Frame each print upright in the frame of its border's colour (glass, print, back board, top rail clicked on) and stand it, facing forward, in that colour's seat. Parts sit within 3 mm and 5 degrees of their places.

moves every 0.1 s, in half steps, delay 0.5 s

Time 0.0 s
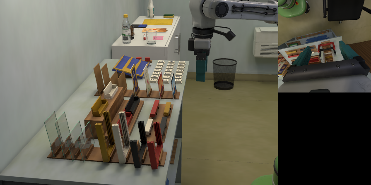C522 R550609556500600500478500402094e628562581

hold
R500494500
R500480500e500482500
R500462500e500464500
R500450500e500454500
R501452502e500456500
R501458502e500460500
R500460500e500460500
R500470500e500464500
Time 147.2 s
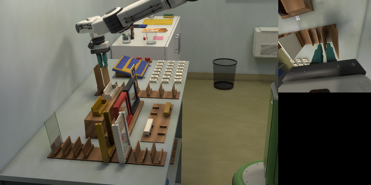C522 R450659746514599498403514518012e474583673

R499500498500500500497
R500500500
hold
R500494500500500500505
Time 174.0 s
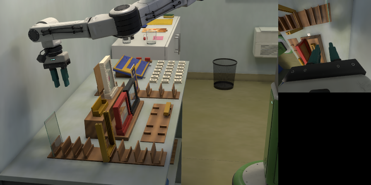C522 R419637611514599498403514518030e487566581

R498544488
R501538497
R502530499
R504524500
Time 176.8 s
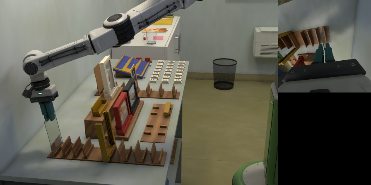C522 R411661588514599497403515518010e481576594

hold
R500490500
R498478501500500500506
R498456501
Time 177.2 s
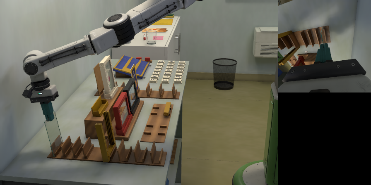C522 R411661588514599497403515518002e481576593

R504436499e512464463
R521418494e529454440
R540412493e545456427
R554410490e559460424
R562410489e562458427
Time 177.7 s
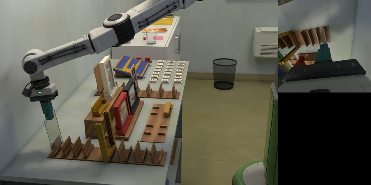C522 R411660588514599497403515518001e481575593

R568412487e564456433
R572416487
R574420487e572478447
R578426485e574494453
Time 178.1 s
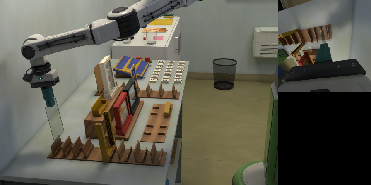C522 R415643587514599497403514518001e487567581

R582438484e576504458
R583454483501500502500e577494460
R580478485e576478463
R573504485e568480470
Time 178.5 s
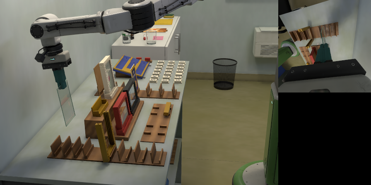C522 R429625585514599496403514518001e500558567

R556524489
R538534492
R520532497
R508524499
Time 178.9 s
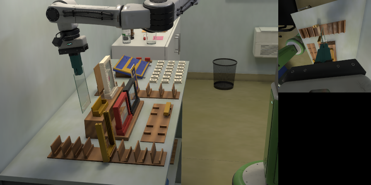C522 R446613581513599497403513518001e516557558

R502512499
R500504500
hold
hold
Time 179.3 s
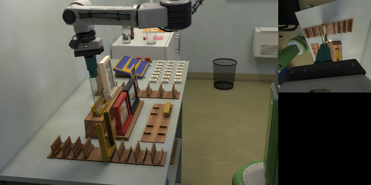C522 R458616579513599497402513518001e528556553

R502502499
R502506499
R502508499
R502508499
R502508499
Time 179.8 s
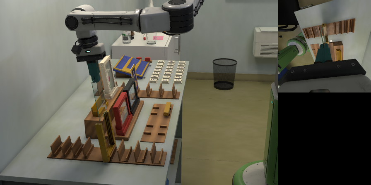C522 R459620579513599497403513518001e529558553

R502510499
R503510501
R503508501
hold
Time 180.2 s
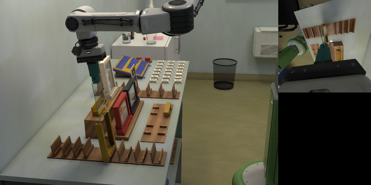C522 R459621579513599497403513518001e529559554

hold
hold
R502514499
R504532499
